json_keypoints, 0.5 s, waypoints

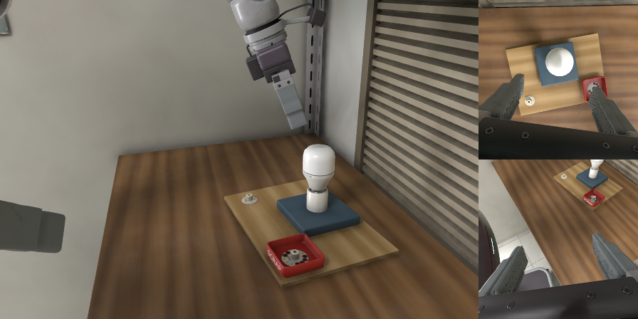R 277 -9 267, 24 74 -63, 97 -20 13, 94. L 554 409 228, 34 1 -94, 0 -100 0, 94. Camera 482 -258 434, -4 91 -41, 100 2 -4
{"right": {"points": [248.8, -98.1, 342.7, 221.8, 2.0, 259.7, 332.5, -20.7, 274.5]}, "left": {"points": [512.4, 408.4, 340.2, 553.7, 352.3, 227.2, 553.5, 465.8, 227.8]}}

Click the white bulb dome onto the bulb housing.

{"done": true}
